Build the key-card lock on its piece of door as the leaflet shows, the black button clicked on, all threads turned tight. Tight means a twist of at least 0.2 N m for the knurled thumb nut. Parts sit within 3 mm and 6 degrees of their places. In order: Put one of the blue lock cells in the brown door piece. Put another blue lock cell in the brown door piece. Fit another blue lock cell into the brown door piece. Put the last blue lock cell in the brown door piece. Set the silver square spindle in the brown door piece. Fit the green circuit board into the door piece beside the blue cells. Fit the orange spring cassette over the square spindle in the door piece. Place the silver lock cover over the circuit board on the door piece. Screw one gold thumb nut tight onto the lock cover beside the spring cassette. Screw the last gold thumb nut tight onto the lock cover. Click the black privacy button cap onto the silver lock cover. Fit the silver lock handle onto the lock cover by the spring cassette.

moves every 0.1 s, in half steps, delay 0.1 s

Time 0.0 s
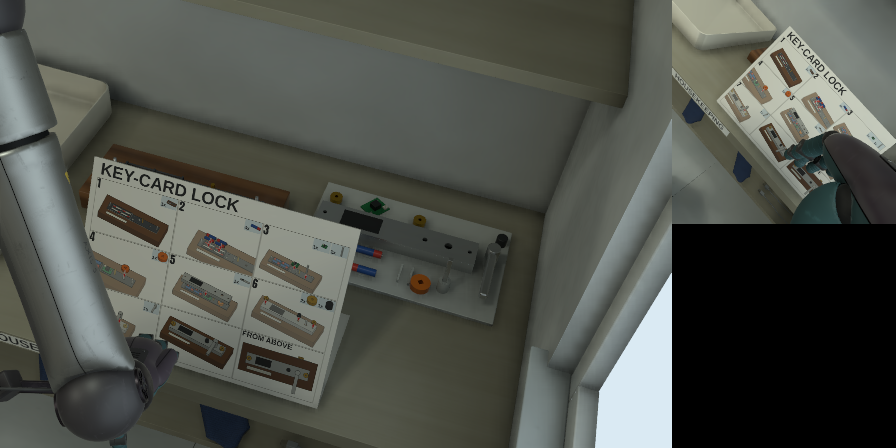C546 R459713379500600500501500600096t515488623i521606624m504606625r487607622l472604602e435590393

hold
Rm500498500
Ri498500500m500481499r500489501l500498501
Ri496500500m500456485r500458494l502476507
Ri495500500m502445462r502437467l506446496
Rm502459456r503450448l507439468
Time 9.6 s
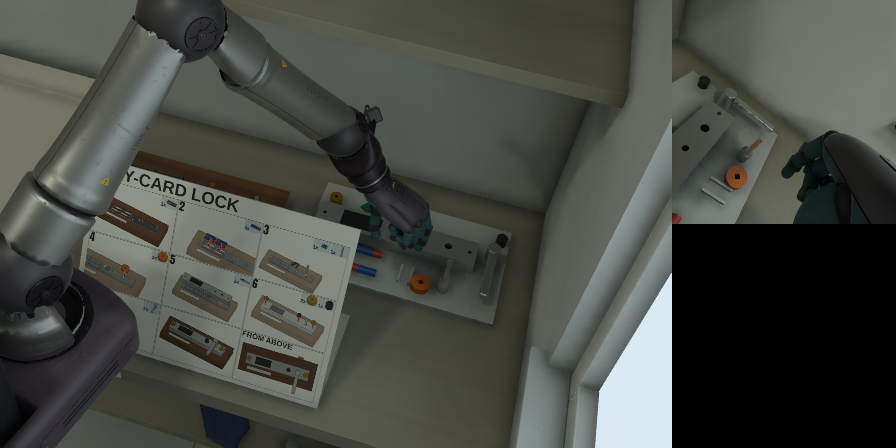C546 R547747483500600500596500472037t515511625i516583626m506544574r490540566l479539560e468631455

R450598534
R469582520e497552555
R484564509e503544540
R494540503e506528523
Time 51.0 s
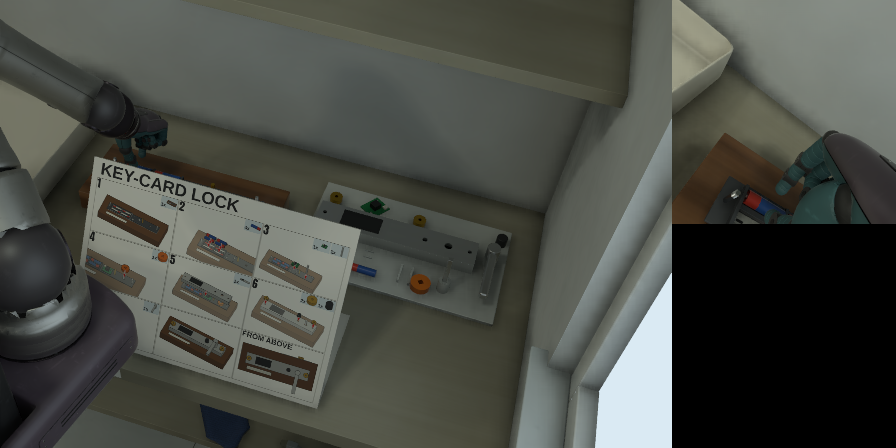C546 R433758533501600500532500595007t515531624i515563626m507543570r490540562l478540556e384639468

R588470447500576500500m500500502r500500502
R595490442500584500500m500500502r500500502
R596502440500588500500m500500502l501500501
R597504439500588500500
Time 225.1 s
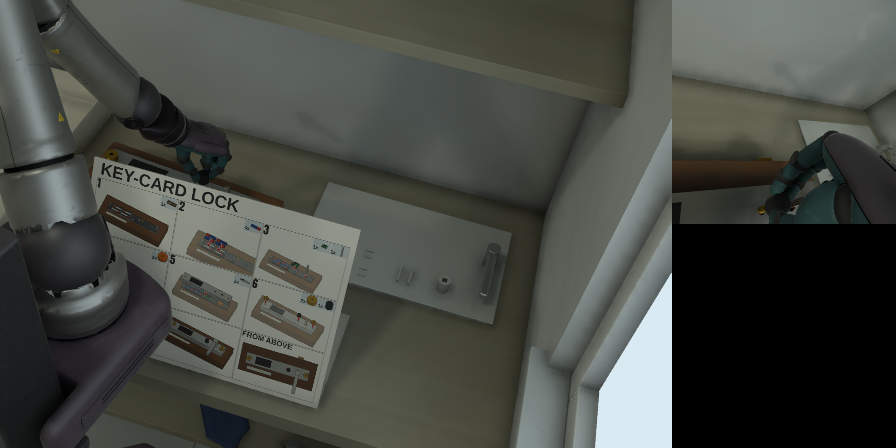C546 R464751518500600500583500555011t512533623i522558625m506561625r490543556l478542551e410623468

Rt506531487i499483493m500483492
R504500497
hold
Rt507531486i497486494m498482491
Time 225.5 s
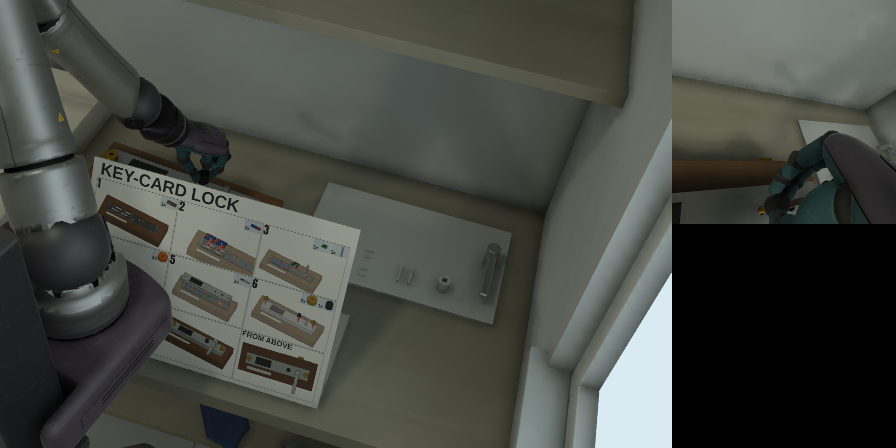C546 R464751518500600500583500555011t511533623i524557625m507561625r490543556l478542551e410623468

R502498496t507524491i497490496m497485493r500500499
Rt507522492i498491497m497486493
hold
Ri498490496m500488495
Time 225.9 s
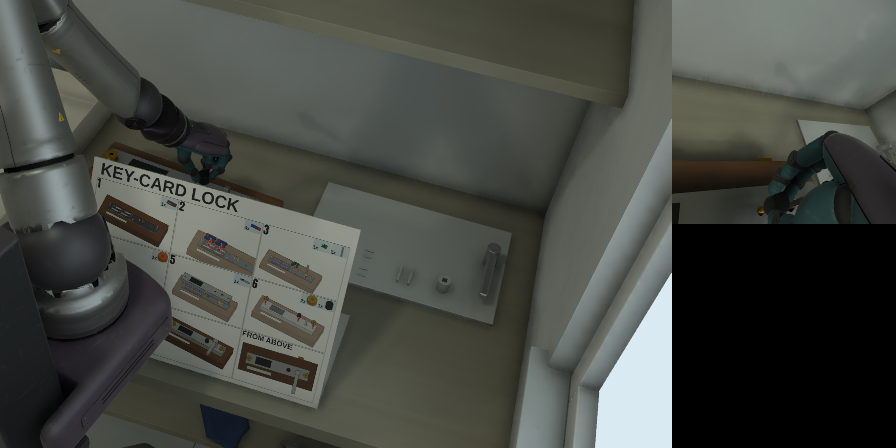C546 R464751518500600500583500555011t514533624i524557625m505560625r490543556l478542551e410623468

R502500496
R502504496t502523491i497488495m501489495
R502506496
R502510496t502524490m500488494e501508512
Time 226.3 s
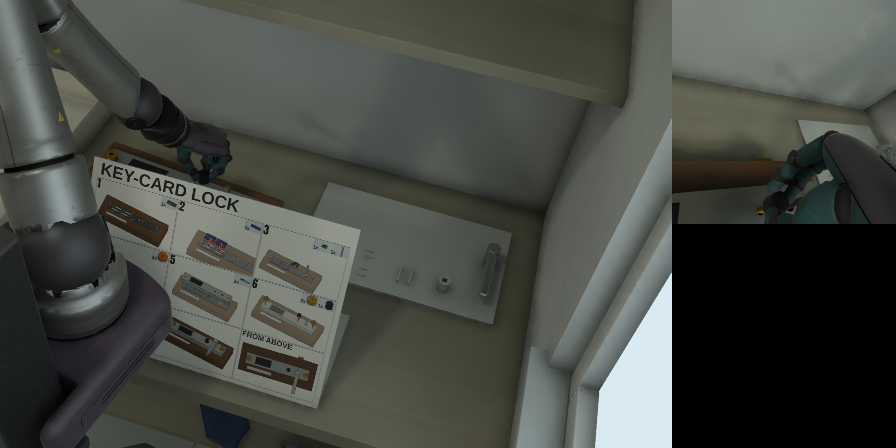C546 R464751518500600500583500555011t516533624i525558625m505559625r490543556l478542551e410623468

R502512496502500501500t502525490i496487495e507506513
R504514497t502526490e514504512
R504514497t502526489m500487493e523502512
R502514496t502527489i497486494e526502512
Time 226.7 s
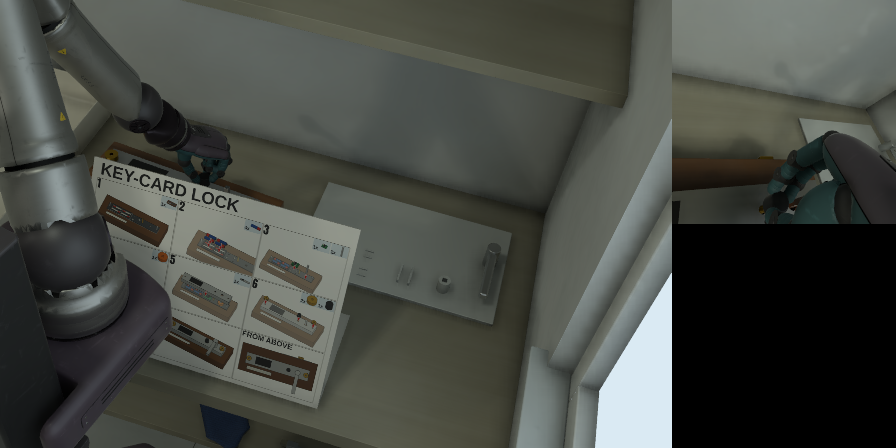C546 R464753518500600500583500555011t516533624i524558625m505559625r490543556l478542551e411624470

R502512496502500501500i497485494m500486493e523502512
R501512498t502528488e521502511
R501514498t503529488
R501514498
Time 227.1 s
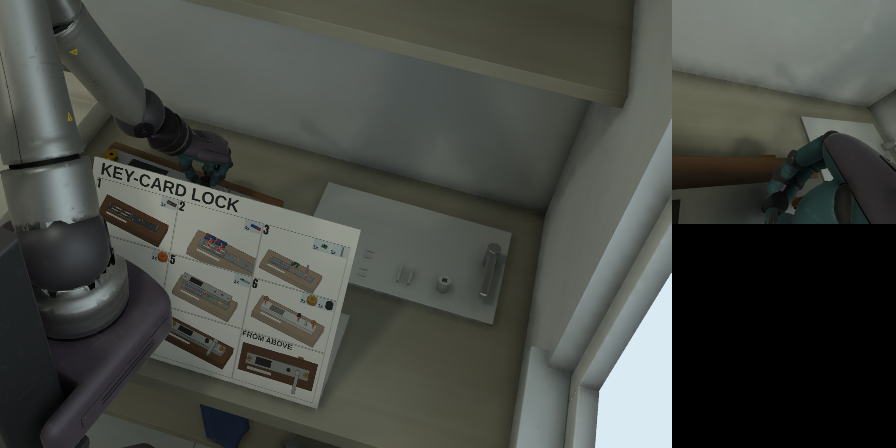C546 R464755518499600501583500556010t516533624i525557625m506559625r490543556l478542551e415625472

R501514498t503530486i496485493m499485492
R499512497t503531486
R501508498m499484492
R501504498i495485494
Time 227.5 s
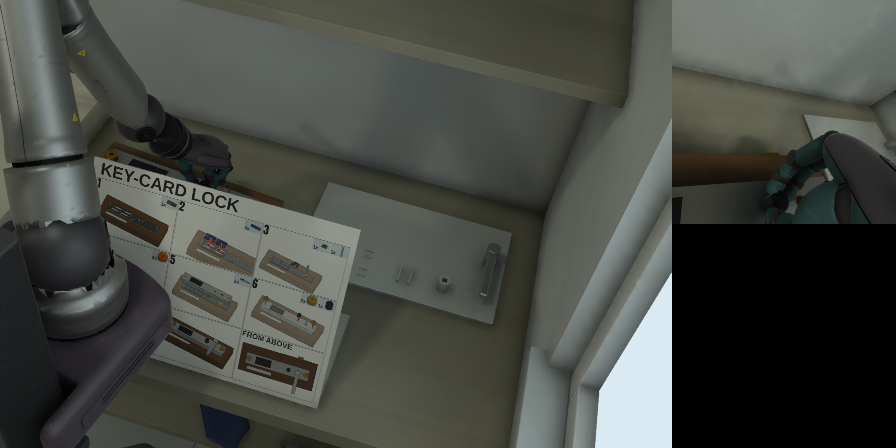C546 R464757517499600501583500555010t516533624i526557625m507559625r490543556l478542551e418626474

R501498498
Rt504532485
hold
hold
